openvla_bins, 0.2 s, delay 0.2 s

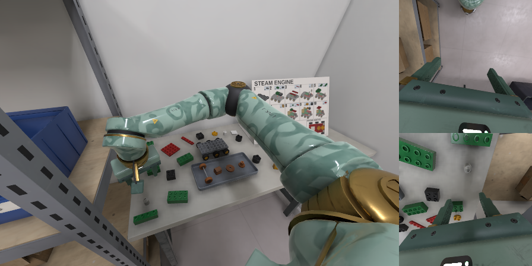R -181 145 432, -13 67 73, -81 34 -47, 62. L -401 420 -108, 1 81 59, 20 57 -79, 110. Base. Head -42 36. Camera 429, 0 -81 -59

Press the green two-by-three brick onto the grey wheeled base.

129 118 141 116 139 128 144 128 128 128 128 128 128 255 128 128 128 128 128
